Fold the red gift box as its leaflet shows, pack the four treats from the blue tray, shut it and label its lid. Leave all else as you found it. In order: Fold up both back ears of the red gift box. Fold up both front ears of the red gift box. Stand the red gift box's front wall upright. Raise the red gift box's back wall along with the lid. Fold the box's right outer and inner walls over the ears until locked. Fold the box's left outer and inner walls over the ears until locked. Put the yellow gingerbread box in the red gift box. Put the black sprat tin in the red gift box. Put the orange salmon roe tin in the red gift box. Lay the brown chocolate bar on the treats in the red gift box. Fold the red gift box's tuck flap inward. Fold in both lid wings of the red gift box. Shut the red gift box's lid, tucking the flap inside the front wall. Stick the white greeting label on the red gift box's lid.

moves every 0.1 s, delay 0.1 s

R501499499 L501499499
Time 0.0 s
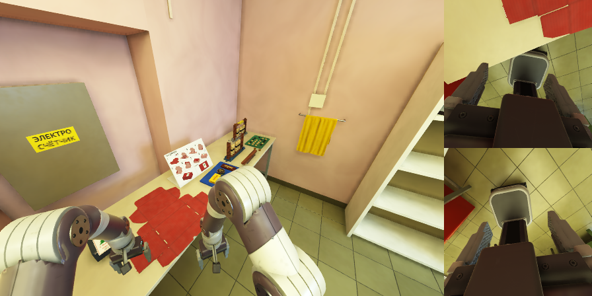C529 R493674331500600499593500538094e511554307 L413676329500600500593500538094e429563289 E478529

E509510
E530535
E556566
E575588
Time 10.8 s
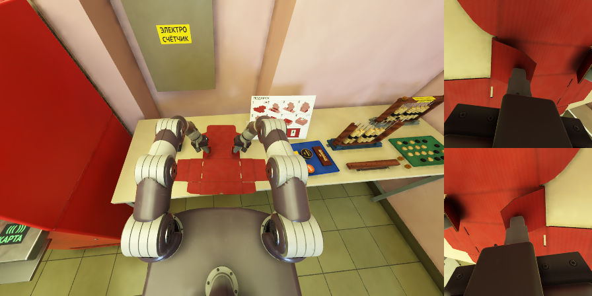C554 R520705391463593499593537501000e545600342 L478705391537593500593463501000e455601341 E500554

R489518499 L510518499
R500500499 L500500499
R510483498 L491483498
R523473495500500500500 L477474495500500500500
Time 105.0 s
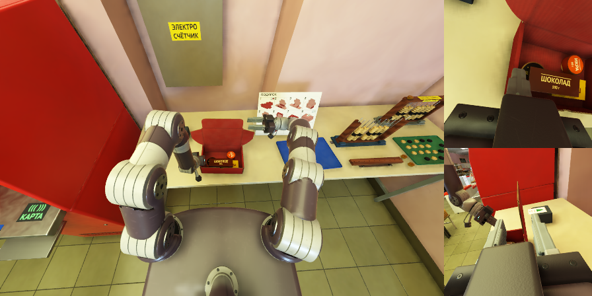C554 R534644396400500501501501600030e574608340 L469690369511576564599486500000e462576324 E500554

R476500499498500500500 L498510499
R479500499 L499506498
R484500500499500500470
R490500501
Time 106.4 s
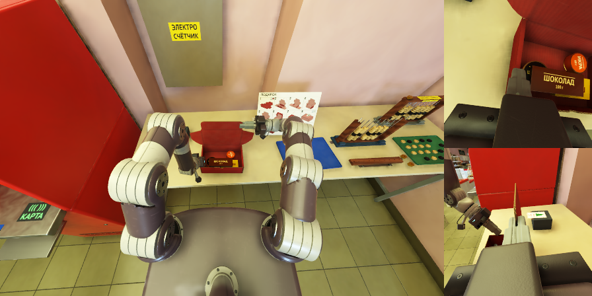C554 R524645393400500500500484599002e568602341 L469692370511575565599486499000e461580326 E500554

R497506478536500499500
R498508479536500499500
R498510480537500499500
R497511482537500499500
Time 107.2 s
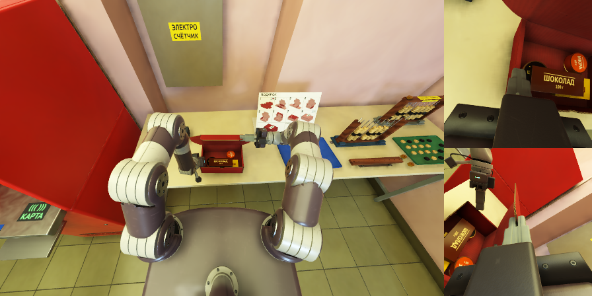C554 R524653377400500500500408540002e570598337 L469692370511575565599486499000e461580326 E500554

R497515489536500499500
R497515493537500499500 L499506498499500500500
R498514498537500499500
R498512502537500499500
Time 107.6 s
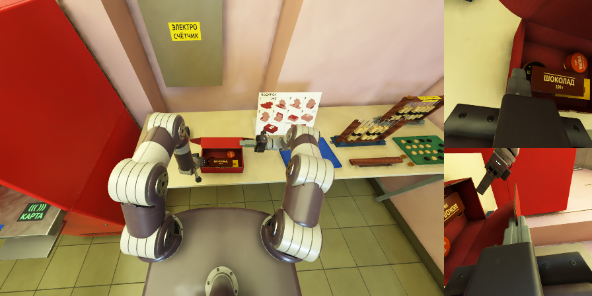C554 R524659372400500500500401490002e570602335 L469692370511575565599486499000e461580326 E500554

R497511504536500499500
R497510505534500500500
R498509506531500500500
R498506505525500499500
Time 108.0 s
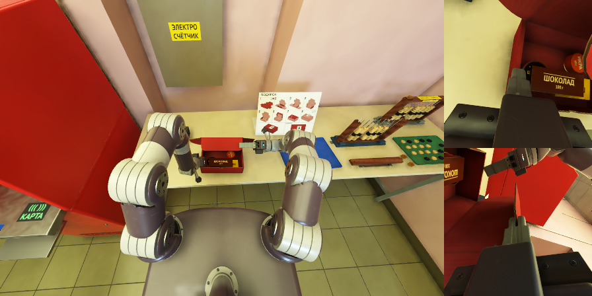C554 R524664374400500500500418443002e570608335 L469692370511575565599486499000e461580326 E500554

R497502503514500499500
R497495501491500500500
R497488500470500500518
R497485500464500500500
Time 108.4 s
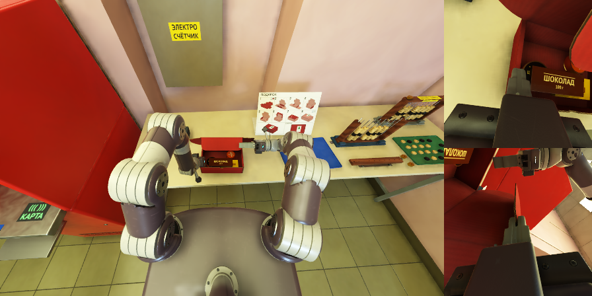C554 R524665376400500500500427432002e570610336 L469692370511575565599486499000e461580326 E500554

R498486501467500500520 L499504498498500500510
R500487503469501500500 L497494499499502500509
R501487504469501500505 L493482502501506500515
R503486504469500501500 L485471508506518500500
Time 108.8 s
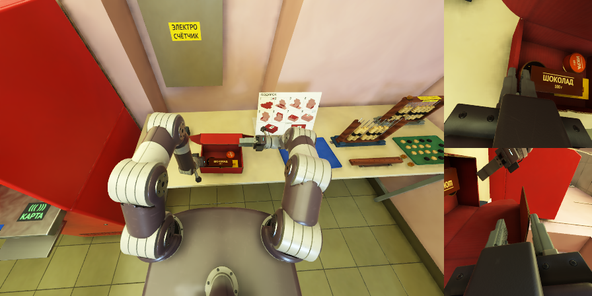C554 R523659376400501500499403475041e570604336 L469692370512575564599486498008e461579325 E500554

R506486503470500501504 L476470512510530500529
R514488504472500500500 L471472514512537501500
R523489505474500500500 L471473516513539501508
R534492504479500500500 L477472520514540500500
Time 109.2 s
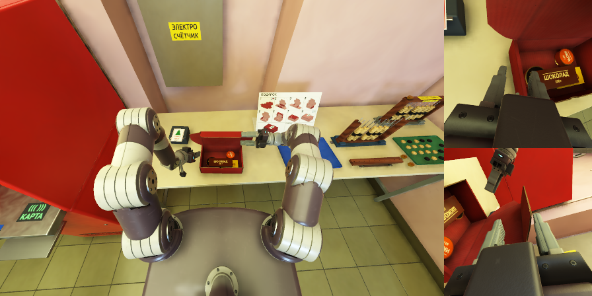C554 R527654378400500501500402518050e572601336 L461680374535568565592489461038e443573323 E500554

R541494503484501500500 L483472524513540500506
R537499506480508496500 L488472527513538501500
R529503509472515492500 L491474526512536501503
R523505510467518490500 L494479520510530501500
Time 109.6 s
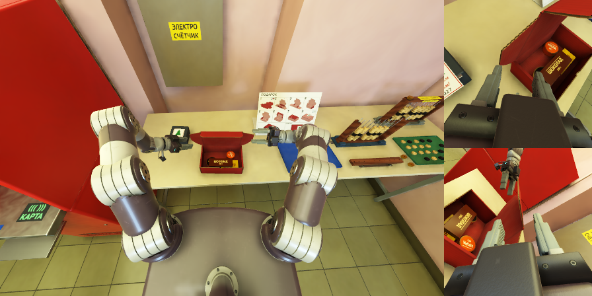C554 R542652380400503505499411546050e580601334 L453668384567557547556502417052e427575325 E500554

R521506509466519490503 L495485514507522501500
R515510509466520490500 L498492507504511500500
R509513510466520489503
R504515509467519489500
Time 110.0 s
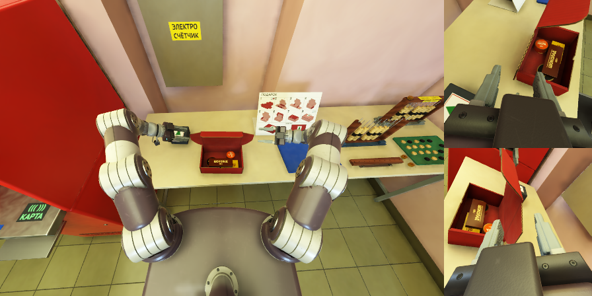C554 R550655385406525525507443582053e584590329 L451662391579555528527511404055e425582330 E500554

R502514508468518490500
R501511506474514492500
R501508505482510494500
R501504502490506497500
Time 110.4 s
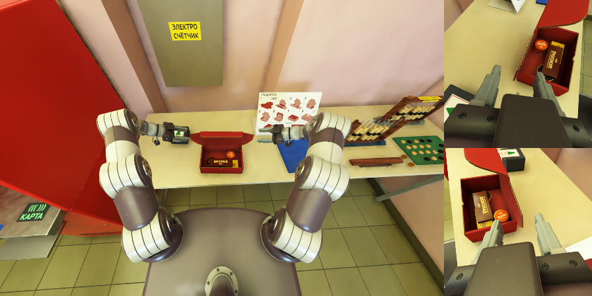C554 R552661389418549530524481595054e579582329 L451662391579554529527512404055e425582330 E500554

hold
hold
hold
hold
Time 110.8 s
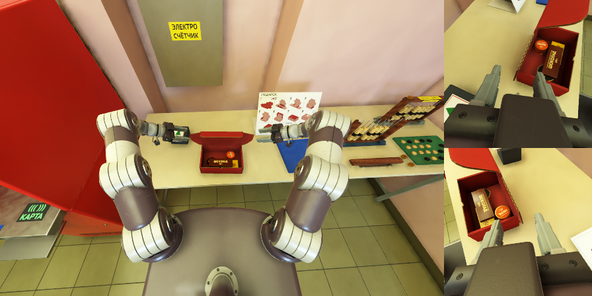C554 R552663389422554530528489595054e578581329 L451662391579554529527512404055e425582330 E500554

R491505501501499500500 L507504500
R482510503501499500493 L515510501501500500491
R475516506501499500500 L522516504
R472518508502500500488 L525518506501499500484
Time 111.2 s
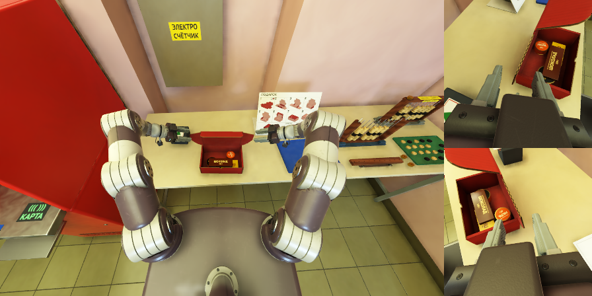C554 R547666391421554529527488595047e576582330 L455665392579554529527513405046e426583331 E500554

R474517508 L524516506
R479513505501501500465 L519511503500498500465
R487507496501508501500 L511506495500492499500
R493504486500517502500 L506503487500484498500
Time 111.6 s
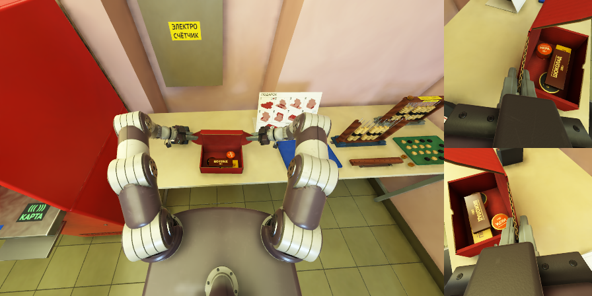C554 R538672393421553531528487595007e571587333 L463671394578554532529513405007e431587333 E500554

R492502483500525504500 L508501484500475496500
R491502486500530504500 L510501485500469496500
R490501490500533505500 L511501489499467495500
R490502492499534505500 L511501491499466495500
